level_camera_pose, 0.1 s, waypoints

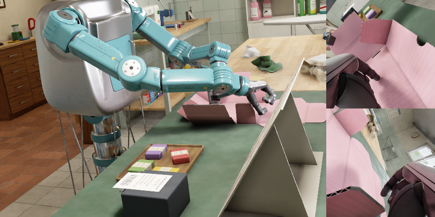R 303 457 1355, 50 86 -6, 67 -34 66, 14, tips 17 26 106, 17 68 108, 6 43 74. L 138 486 1528, 1 100 -1, 28 0 96, 60, tips 14 4 125, 14 -98 126, 6 -43 74. Base. Camera 501, -4 29 96, 99 13 0
R576614589550586494567466566014t500500500i500500500m500500500 L534621632501600499528500596060t500500500i500500500m500500500 B500500500

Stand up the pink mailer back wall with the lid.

R575617590550586495566466566014i501500500m500500499 L534625633500600499528501596066t502504499i502494499
